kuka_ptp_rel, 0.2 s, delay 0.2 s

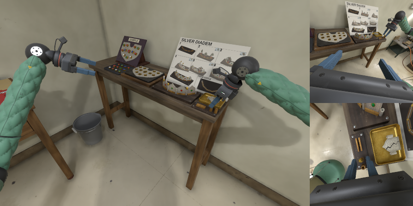R joints 60 54 -49 117 -99 91 2, 723 -240 54, 21 28 -94, 81 -59 0, 28. L joints 40 44 -5 104 -79 81 -36, 790 347 194, 34 -85 -39, -93 -35 -4, 110. Torso joints 493. Camera 149 6 449, 82 5 -57, 6 -100 0

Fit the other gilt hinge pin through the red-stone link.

R: PTP_REL {A1 0.05, A2 0.02, A3 0.02, A4 -0.06, A5 0.11, A6 0.09, A7 -0.05}
R: GRIP(7.9)
